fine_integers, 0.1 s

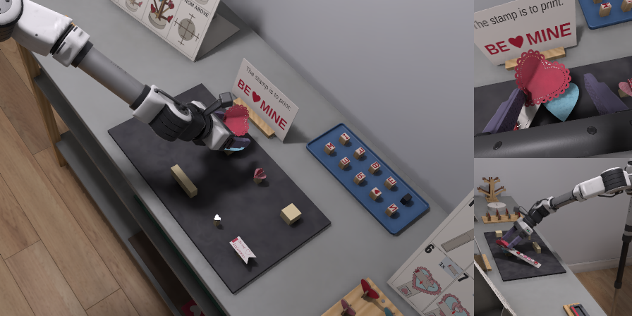R 878 -68 80, 74 -5 -67, -6 -100 1, 85. Base. Camera 330 -573 1040, 43 37 -82, 74 -66 9
87781,-6833,8007,28423,-747,12623,8517,0,0,0

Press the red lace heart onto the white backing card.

87765,-7202,7876,28346,-838,12754,8517,-16,1,0
